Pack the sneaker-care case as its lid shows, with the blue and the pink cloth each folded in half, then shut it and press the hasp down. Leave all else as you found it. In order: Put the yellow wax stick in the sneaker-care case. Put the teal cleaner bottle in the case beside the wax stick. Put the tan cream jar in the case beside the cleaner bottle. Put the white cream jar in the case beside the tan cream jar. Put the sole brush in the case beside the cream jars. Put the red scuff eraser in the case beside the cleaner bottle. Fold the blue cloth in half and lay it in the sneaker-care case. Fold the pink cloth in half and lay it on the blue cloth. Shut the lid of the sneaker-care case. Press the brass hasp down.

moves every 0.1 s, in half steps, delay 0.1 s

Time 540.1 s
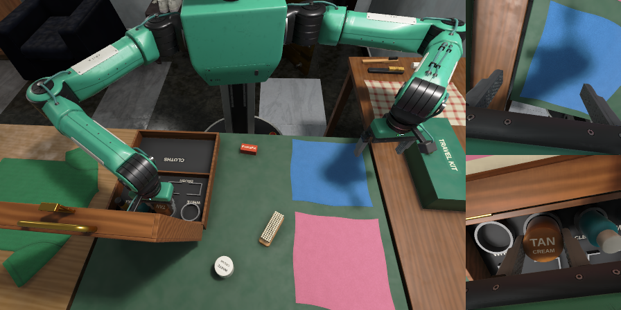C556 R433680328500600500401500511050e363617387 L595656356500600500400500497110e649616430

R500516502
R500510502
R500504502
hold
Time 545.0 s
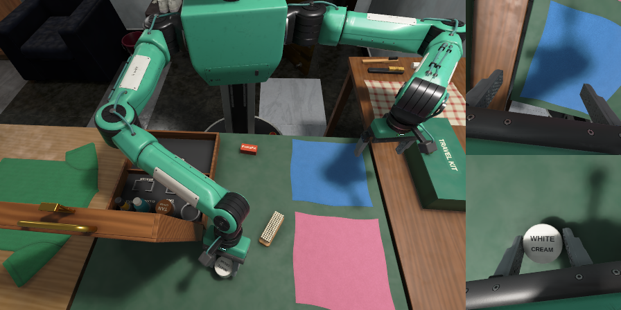C556 R479684283485591461407500537050e416620362 L595656356500600500400500497110e649616430

hold
R500498502500500500495
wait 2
R501480513500492500500
R505464530500482500500
R514454563500460500500
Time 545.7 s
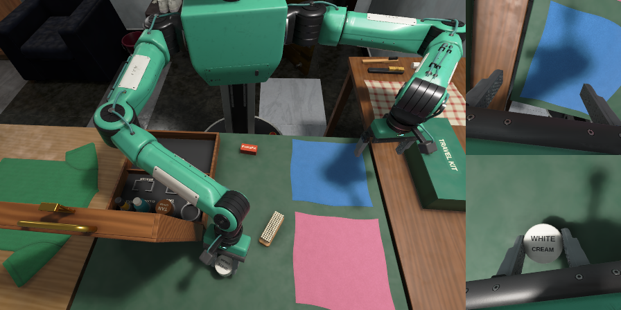C556 R480682284486591460406500533049e416619362 L595656355500600500400500497110e649616430

R520456595500438500500
R516458613500424500500
R504458618500422500500
R468462607502444500500
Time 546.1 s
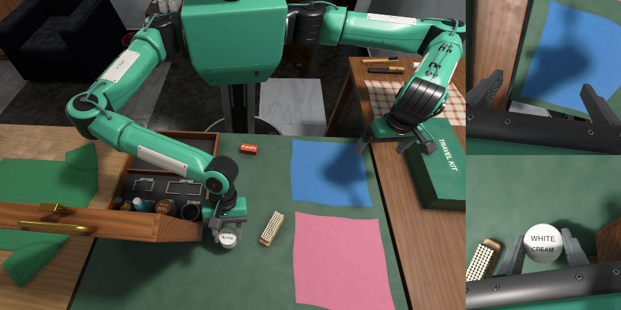C556 R483674303504590457401500489049e401613365 L595656356500600500400500497110e649616430

R431464590502470499500
R404470574502486499500
R393476561502488500500
R391498535502486500500
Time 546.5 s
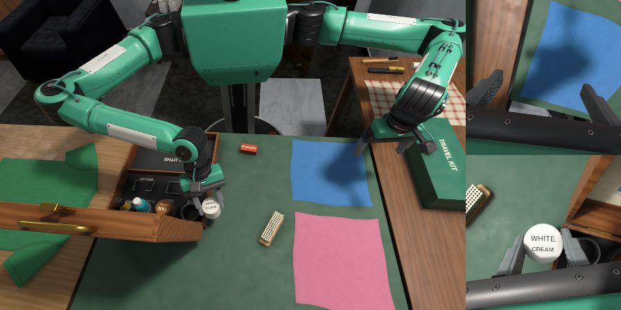C556 R469667321514590459405500468049e379610375 L595656356500600500400500497110e649616430

R401522511502486500500
R436542499500490500500
R473546500
R496530501
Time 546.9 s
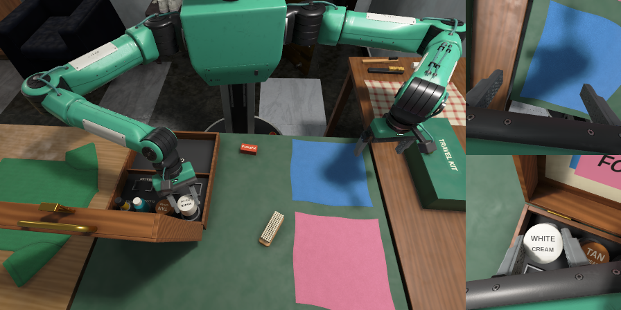C556 R453672324517590461409500460049e363613387 L595656356500600500400500497110e649616430

R500508502
R500498502
hold
hold
R500504502
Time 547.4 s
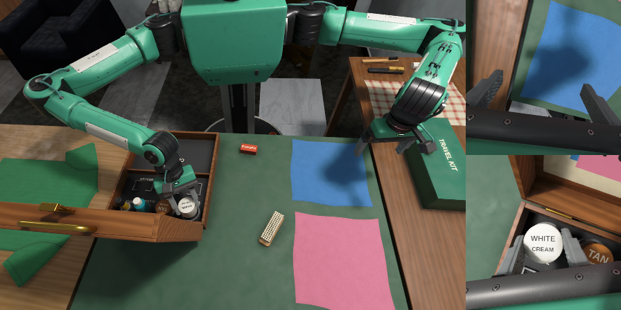C556 R453675324517590461408500460049e362615387 L595656356500600500400500497110e649616430

R500512502
R500514502
R498510501
R497510503
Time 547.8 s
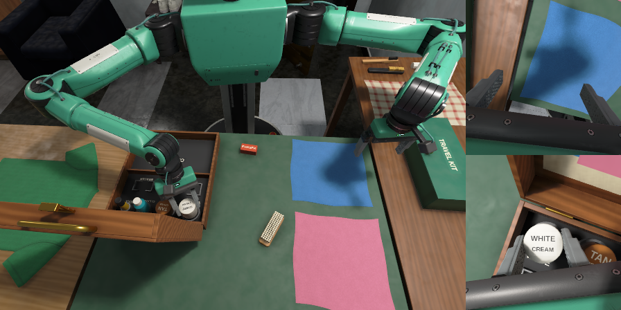C556 R453677324517590461408500460049e362616387 L595656356500600500400500497110e649616430

R499514504
R500518502e503504495
R500516502e505502495
R500510502
